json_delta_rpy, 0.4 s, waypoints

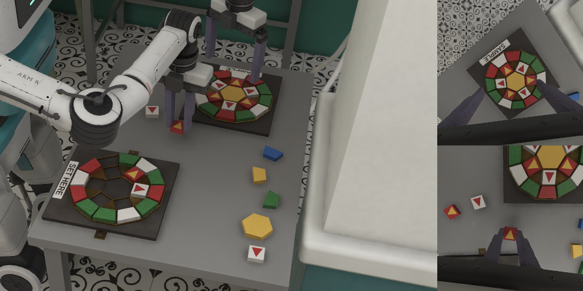R 443 8 904, 1 0 -100, 98 -17 1, 30. L 529 201 949, 0 0 -100, 87 -50 0, 128. Base. Camera 655 -1116 1896, -8 73 -68, 98 18 8

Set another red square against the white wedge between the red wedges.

{"right": {"position": {"x": -52.5, "y": -74.9, "z": 7.4}, "rotation": {"roll": -0.2, "pitch": 0.4, "yaw": 38.9}, "grip": 0.16}, "left": {"position": {"x": -0.1, "y": -0.1, "z": -0.1}}}
